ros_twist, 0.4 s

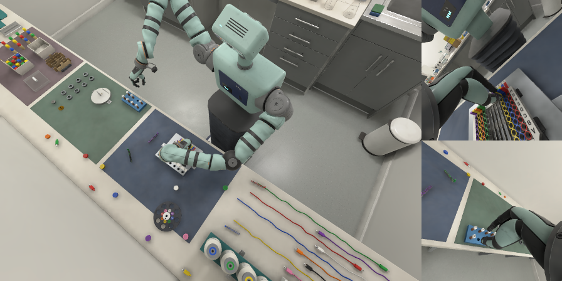R 398 -403 192, 0 0 -100, 96 -29 0, 8, tips 12 24 105, 13 53 105, 5 36 63. L 429 -2 39, -7 -2 -100, 96 28 -7, 0, tips 13 -30 105, 14 -44 106, 6 -37 56. Base. Camera 575 355 1012, -25 -29 -92, -72 69 -2

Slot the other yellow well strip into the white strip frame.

right_twist: {linear: {x: 0.000, y: 0.000, z: 0.000}, angular: {x: 0.00, y: 0.00, z: 0.00}}
right_gripper: {position: 0.008}
right_thumb: {thumb_x: 0.000, thumb_y: 0.000, thumb_z: 0.000}
right_index: {index_x: 0.000, index_y: 0.000, index_z: 0.000}
right_middle: {middle_x: 0.000, middle_y: 0.000, middle_z: 0.000}
left_twist: {linear: {x: 0.000, y: 0.000, z: 0.000}, angular: {x: 0.00, y: 0.00, z: 0.00}}
left_gripper: {position: 0.005}
left_thumb: {thumb_x: 0.000, thumb_y: 0.016, thumb_z: -0.001}
left_index: {index_x: -0.003, index_y: -0.023, index_z: 0.002}
left_middle: {middle_x: 0.000, middle_y: 0.000, middle_z: 0.000}
cmd_vel: {linear: {x: 0.000, y: 0.000}, angular: {z: 0.000}}
